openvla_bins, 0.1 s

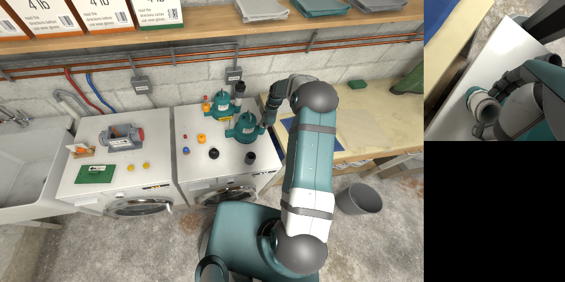R 312 -131 952, 0 -8 100, 0 100 8, 47, tips 17 14 124, 22 75 125, 5 78 126. Base. Head 15 58. Camera 879, 0 -53 -85

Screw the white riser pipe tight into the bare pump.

128 128 128 128 128 128 166 128 127 128 128 132 128 128 130 128 128 128 128 128 128
